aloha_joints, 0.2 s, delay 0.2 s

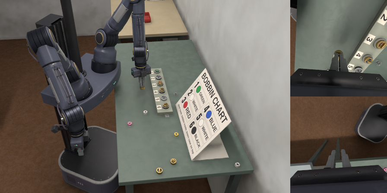R joints 42 16 -3 109 -20 43 -62, 308 -481 163, 0 0 -100, -50 86 0, 15. L joints -17 35 -14 138 -62 8 24, 316 151 90, 10 -9 -99, 68 74 0, 3. Torso joints 581. Base. Camera 889 -1094 1155, -31 70 -65, 91 41 0
[-0.304, 0.612, -0.242, 2.403, -1.081, 0.147, 0.420, 0.03, 0.729, 0.272, -0.059, 1.906, -0.342, 0.744, -1.084, 0.14, 0.581, 0.000, 0.000, 0.000]

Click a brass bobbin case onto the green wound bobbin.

[0.286, 0.467, -0.023, 2.398, -0.988, 0.172, -0.240, 0.00, 0.728, 0.270, -0.059, 1.906, -0.343, 0.746, -1.084, 0.14, 0.580, 0.000, 0.000, 0.000]
